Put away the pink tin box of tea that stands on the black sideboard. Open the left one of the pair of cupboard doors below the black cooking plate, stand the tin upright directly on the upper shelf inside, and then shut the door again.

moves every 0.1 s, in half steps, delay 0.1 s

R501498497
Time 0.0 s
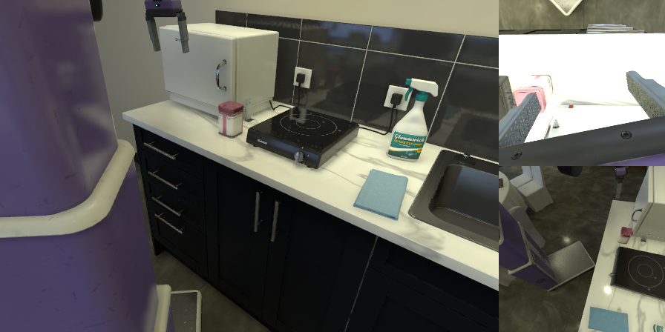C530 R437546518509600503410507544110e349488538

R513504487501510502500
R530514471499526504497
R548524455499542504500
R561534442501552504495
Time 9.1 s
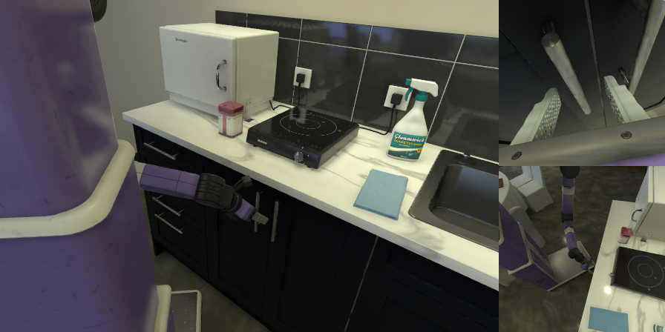C530 R515663448554570547565500424058e397597430

R500498500500500500460
R500498500500500500468
hold
hold
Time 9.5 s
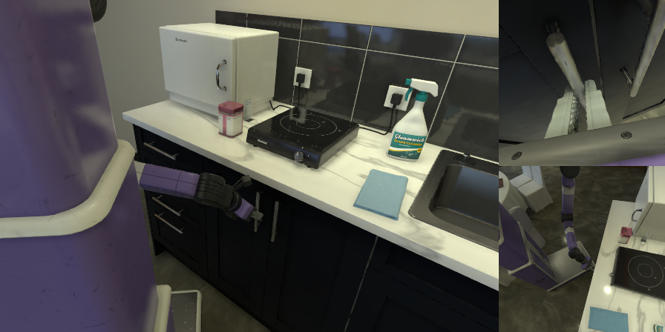C530 R515663449554570547566500425012e396597430

R503498495500502500500
hold
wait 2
R496498489
R490498482500504500500
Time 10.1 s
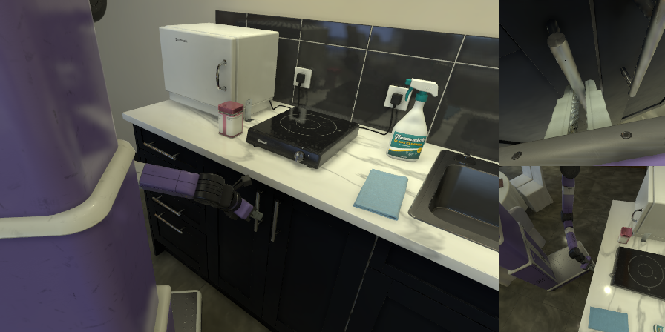C530 R515663449554570547566500424012e396597430

R479496473500506500500
R467496465500508500500
R451496455500510500500
R437496449500512500500
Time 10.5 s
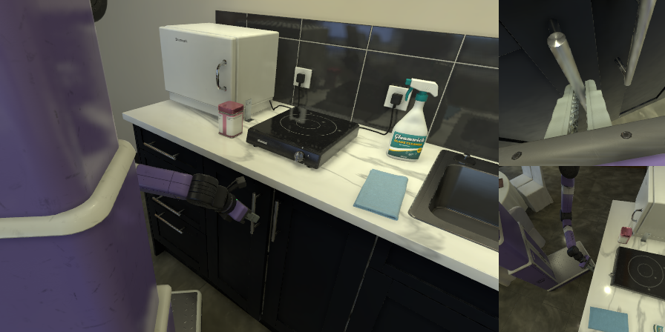C530 R511663445556570544562500422012e391596428

R424496449500512500500
R419496453500514500500
R415496459500514500500
R412498464501514502500
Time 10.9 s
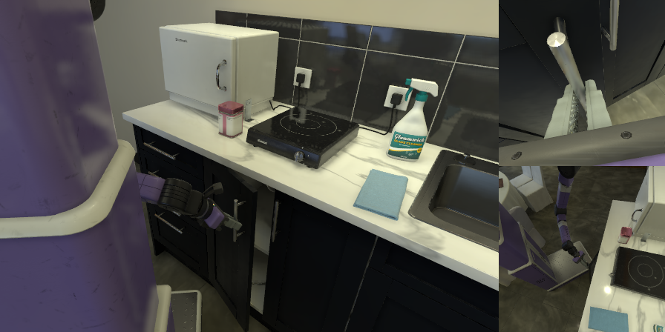C530 R495663435561570538554500416012e373591421

R411498473501512502500
R409498480500512500500
R413498485500514500500
R419498491501512502500
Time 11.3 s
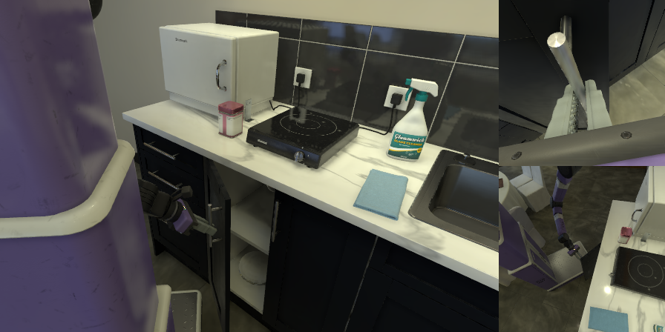C530 R476663428564570532544500410012e354583419

R434498497499510503500
R448498501501506502500
R463498502500504500500
R473498503500502500533
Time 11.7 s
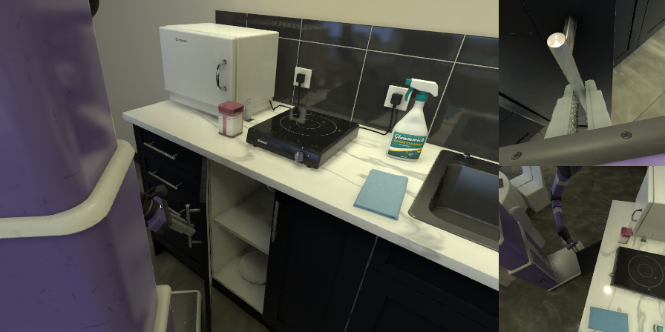C530 R461663427567570526536500407012e341577422

R488498502
hold
R500498500
hold
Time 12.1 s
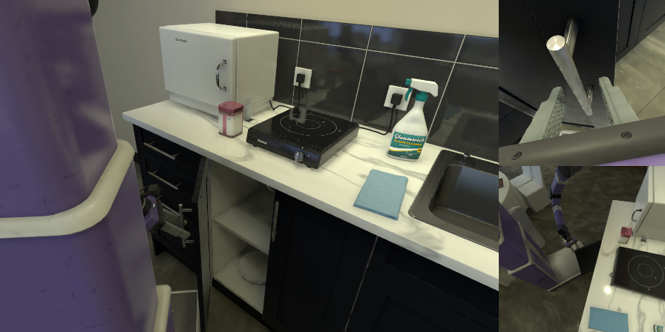C530 R458663428567570525535500406045e338575423

hold
hold
R488494496
R473488490
R456468483500496500500
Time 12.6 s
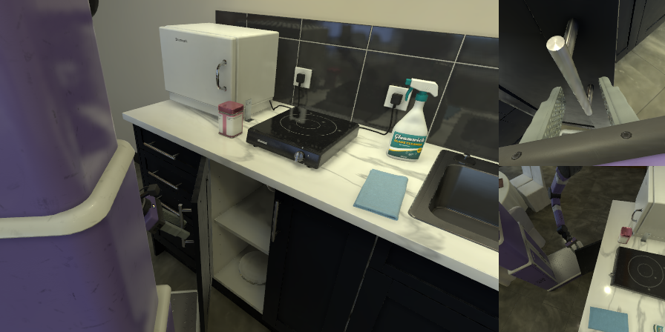C530 R457663427567570525535500406045e337574422

R447444480502492499508
R454420484503486501500e460432456
R470406493504478501531e471434451
R488398502504474499500
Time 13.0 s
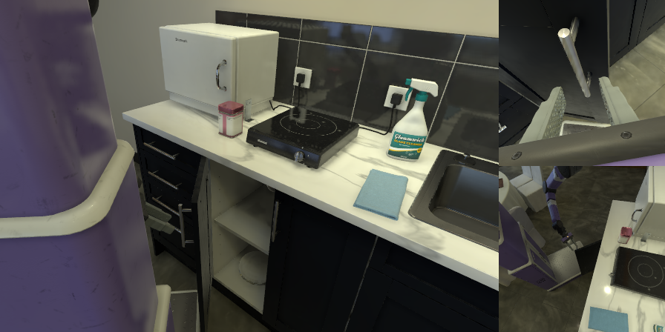C530 R446651423565570529541501409045e329562415

R502398512504472499530
R515400525504468501500
R524404534504468501514
R533410544503470501500
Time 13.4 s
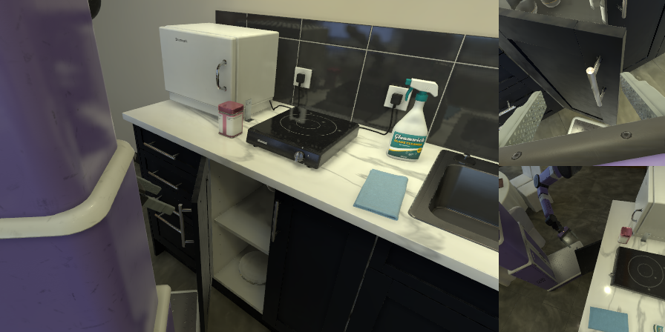C530 R446629425557569544559503419096e329549402

R539418554503470501500
R544430563501470502500
R548440568500474500500
R552448573499476498500
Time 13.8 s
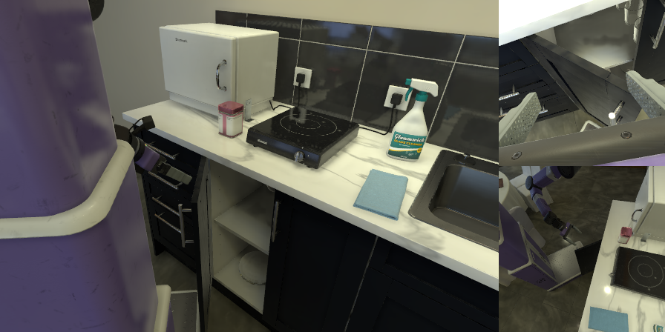C530 R453612437544570556575505435110e341546387

R551456578499478498500
R551464582498480501500
R550472587497482499500
R547478590497482499500
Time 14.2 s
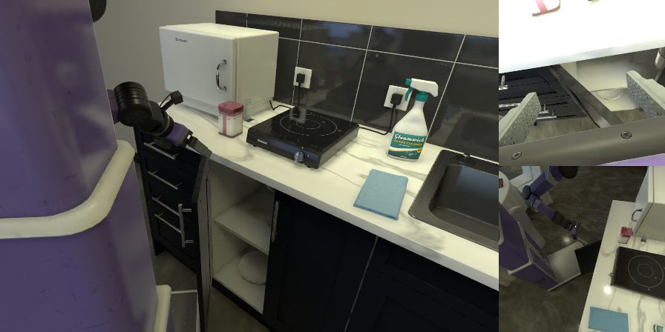C530 R464602454534570562586504449110e363551377

R543480591497484499500
R539484592497486497500
R533488592497486497500
R523490581497488497500
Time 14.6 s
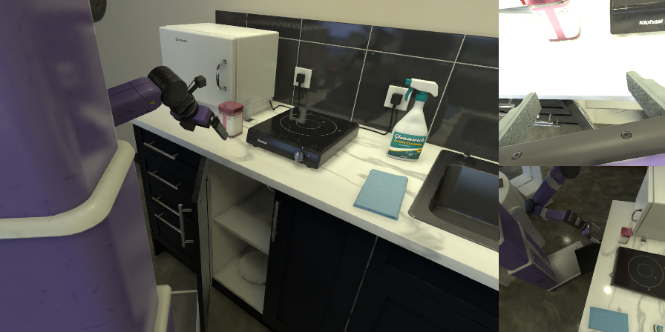C530 R473598474527572565592502460110e390560377

R513490563499490498500
R505492534
R501498510
R500498500499500498500
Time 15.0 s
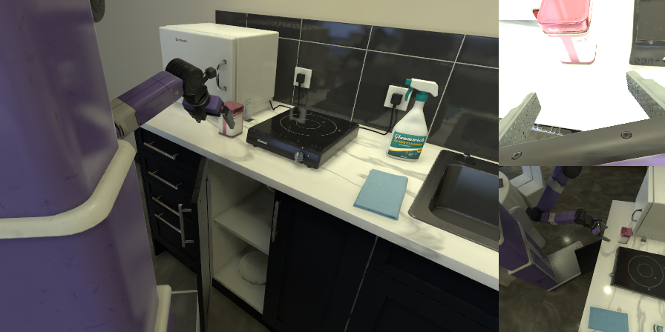C530 R477597488522572566594501467110e405565382

hold
hold
R504508518500510500500
R507520540502520499500
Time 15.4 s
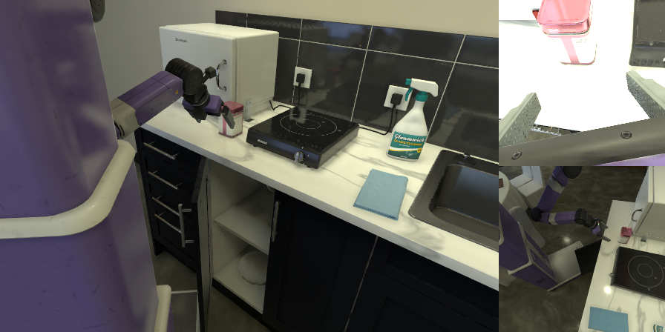C530 R477596488523572565594500467110e405565382

R511528559504524499500
R518532568504526499500
R524532572503524497500
R528532571503520497500
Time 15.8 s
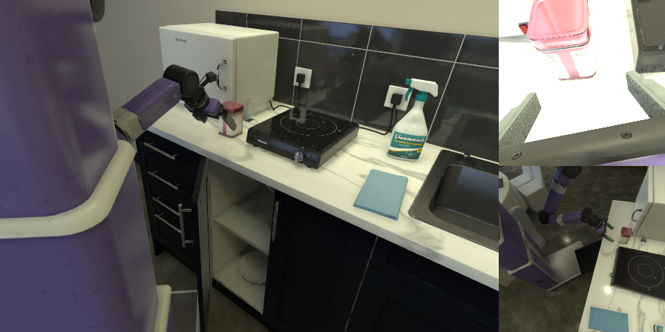C530 R479603500534571562587501451110e404578394

R532530563503514497500
R531526555503508497500
R527518544
R523512532501502497500
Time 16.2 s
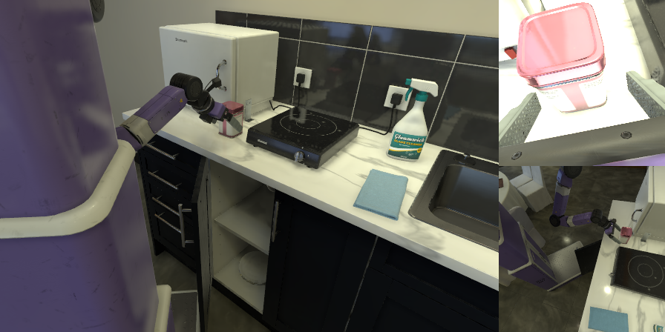C530 R486610514542568560582500442110e406588410

R518508523501502497500
R512506517502502499500
hold
R503498501
